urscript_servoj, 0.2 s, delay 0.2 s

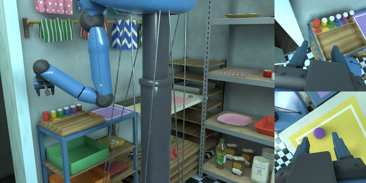R joints 60 -7 107 17 -113 -123, 267 -415 801, 13 32 -94, 93 -38 0, 58. L joints 45 -12 137 45 -105 -55, 388 309 986, 61 -36 -71, -50 -86 0, 60. Torso joints 688. Base. Camera -889 970 1323, 66 -71 -24, -74 -68 -1
servoj([1.0439, -0.1145, 1.8716, 0.3032, -1.9636, -2.1423]) # right
rq_move(97) # right
servoj([0.7904, -0.2016, 2.3903, 0.7933, -1.8403, -0.9542]) # left
rq_move(92) # left
set_torso([0.688])
set_base([0.000, 0.000, 0.0000])

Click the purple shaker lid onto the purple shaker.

servoj([1.0508, -0.1105, 1.8623, 0.2943, -1.9600, -2.1531]) # right
